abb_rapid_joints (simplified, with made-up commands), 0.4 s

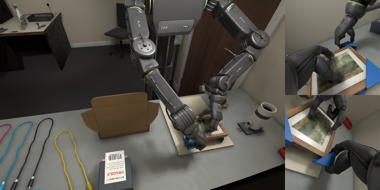R joints 67 8 -97 33 114 -45 -68, 625 -56 72, 7 -13 -99, 23 97 -11, 35, tips 11 12 105, 20 60 105, 5 59 105, -8 36 49, -18 35 44. L joints 58 33 -94 91 20 -38 98, 543 34 91, 2 -42 -91, -100 1 -3, 60, tips 13 -3 105, 20 -76 106, 5 -76 105, -8 -34 56, -18 -33 50. Torso joints 884. Base. Camera 879 -330 650, -72 14 -68, 19 98 0
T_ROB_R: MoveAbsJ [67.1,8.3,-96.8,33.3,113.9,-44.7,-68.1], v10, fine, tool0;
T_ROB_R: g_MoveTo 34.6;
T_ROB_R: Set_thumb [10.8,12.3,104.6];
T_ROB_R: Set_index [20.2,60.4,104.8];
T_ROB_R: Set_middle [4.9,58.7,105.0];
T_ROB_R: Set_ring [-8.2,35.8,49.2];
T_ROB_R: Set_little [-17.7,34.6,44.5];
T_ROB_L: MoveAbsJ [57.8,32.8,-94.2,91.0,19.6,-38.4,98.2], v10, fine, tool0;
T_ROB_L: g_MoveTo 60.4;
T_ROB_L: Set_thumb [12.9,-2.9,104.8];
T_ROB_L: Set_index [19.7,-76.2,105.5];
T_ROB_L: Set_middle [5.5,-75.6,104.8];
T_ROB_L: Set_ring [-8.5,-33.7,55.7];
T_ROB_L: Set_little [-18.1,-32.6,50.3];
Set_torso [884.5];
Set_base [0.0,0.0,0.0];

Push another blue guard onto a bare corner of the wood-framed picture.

T_ROB_R: MoveAbsJ [66.9,6.3,-96.3,31.1,113.9,-45.1,-68.2], v30, fine, tool0;
T_ROB_R: g_MoveTo 19.6;
T_ROB_R: Set_thumb [12.7,19.5,103.7];
T_ROB_R: Set_index [19.3,59.3,104.8];
T_ROB_R: Set_middle [5.7,58.0,104.5];
T_ROB_R: Set_ring [-8.3,35.8,48.8];
T_ROB_R: Set_little [-17.4,34.6,44.5];
T_ROB_L: MoveAbsJ [57.8,32.6,-94.3,90.6,20.1,-38.1,97.9], v10, fine, tool0;
T_ROB_L: g_MoveTo 61.5;
T_ROB_L: Set_thumb [13.0,-3.5,104.8];
T_ROB_L: Set_index [20.1,-75.5,105.3];
T_ROB_L: Set_middle [4.9,-77.2,105.6];
T_ROB_L: Set_ring [-8.6,-33.8,54.9];
T_ROB_L: Set_little [-17.6,-32.5,49.5];
Set_base [-0.2,0.0,0.0];
